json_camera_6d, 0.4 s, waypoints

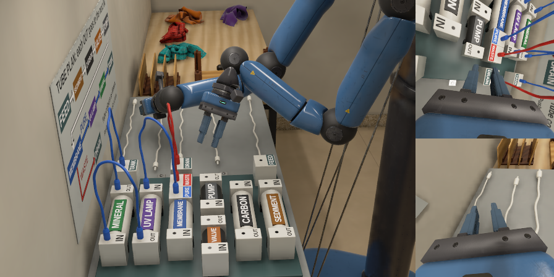R -201 -98 1826, -42 9 90, 88 -20 43, 29. L 0 6 1442, -32 95 2, -93 -30 -22, 29. Base. Camera 848, -3 -88 -48
{"right": {"position": [-0.201, -0.098, 1.826], "rotation": [-0.225, -0.974, -0.002, 0.881, -0.205, 0.427], "gripper": 0.029}, "left": {"position": [0.000, 0.006, 1.442], "rotation": [0.201, 0.084, -0.976, -0.928, -0.304, -0.217], "gripper": 0.029}, "base": [0.000, 0.000, 0.000]}

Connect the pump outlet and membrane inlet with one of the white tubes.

{"right": {"position": [-0.204, -0.097, 1.828], "rotation": [-0.228, -0.974, 0.001, 0.881, -0.206, 0.426], "gripper": 0.029}, "left": {"position": [-0.002, 0.006, 1.444], "rotation": [0.200, 0.081, -0.976, -0.929, -0.302, -0.215], "gripper": 0.029}, "base": [0.051, -0.042, -0.087]}
